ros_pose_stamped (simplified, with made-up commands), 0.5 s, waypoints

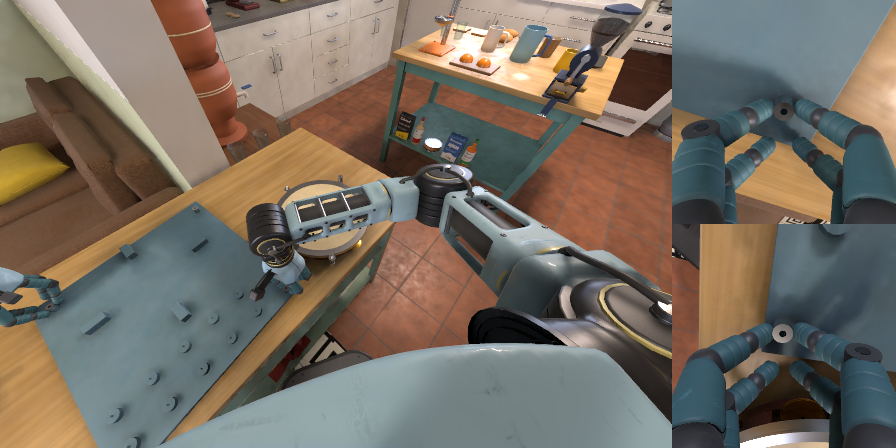R 350 23 26, 0 0 -100, 70 72 0, 13, tips 18 -15 131, 19 14 131, -19 13 131, -19 -12 131. L 465 574 26, 0 0 -100, -84 55 0, 15, tips 18 16 131, 19 -16 131, -19 -15 131, -19 15 130. Base. Head -18 54. Camera 123 -20 552, 55 -18 -82, -30 -95 0
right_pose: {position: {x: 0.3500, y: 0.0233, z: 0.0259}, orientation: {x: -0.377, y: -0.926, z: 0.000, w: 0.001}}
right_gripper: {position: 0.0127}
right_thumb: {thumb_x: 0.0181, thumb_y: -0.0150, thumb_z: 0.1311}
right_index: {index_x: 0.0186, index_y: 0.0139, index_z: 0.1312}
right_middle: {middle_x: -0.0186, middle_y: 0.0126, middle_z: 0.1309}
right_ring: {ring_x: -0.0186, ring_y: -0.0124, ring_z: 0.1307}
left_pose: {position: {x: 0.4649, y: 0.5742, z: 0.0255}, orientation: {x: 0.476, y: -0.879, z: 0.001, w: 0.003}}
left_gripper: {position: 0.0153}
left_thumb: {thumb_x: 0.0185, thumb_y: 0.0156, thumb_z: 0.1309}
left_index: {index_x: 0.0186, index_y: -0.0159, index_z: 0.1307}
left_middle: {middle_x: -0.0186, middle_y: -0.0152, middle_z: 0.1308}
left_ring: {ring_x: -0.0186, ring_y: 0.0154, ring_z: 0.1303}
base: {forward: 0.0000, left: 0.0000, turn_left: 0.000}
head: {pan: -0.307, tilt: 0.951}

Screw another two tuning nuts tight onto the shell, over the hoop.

right_pose: {position: {x: 0.3501, y: 0.0233, z: 0.0259}, orientation: {x: -0.377, y: -0.926, z: 0.000, w: 0.001}}
right_gripper: {position: 0.0000}
right_thumb: {thumb_x: 0.0181, thumb_y: -0.0003, thumb_z: 0.1249}
right_index: {index_x: 0.0186, index_y: -0.0102, index_z: 0.1201}
right_middle: {middle_x: -0.0186, middle_y: -0.0082, middle_z: 0.1207}
right_ring: {ring_x: -0.0186, ring_y: 0.0090, ring_z: 0.1206}
left_pose: {position: {x: 0.4650, y: 0.5742, z: 0.0254}, orientation: {x: 0.476, y: -0.879, z: 0.001, w: 0.003}}
left_gripper: {position: 0.0113}
left_thumb: {thumb_x: 0.0185, thumb_y: 0.0141, thumb_z: 0.1313}
left_index: {index_x: 0.0186, index_y: -0.0134, index_z: 0.1310}
left_middle: {middle_x: -0.0186, middle_y: -0.0120, middle_z: 0.1311}
left_ring: {ring_x: -0.0186, ring_y: 0.0117, ring_z: 0.1308}
base: {forward: 0.0000, left: 0.0001, turn_left: 0.000}
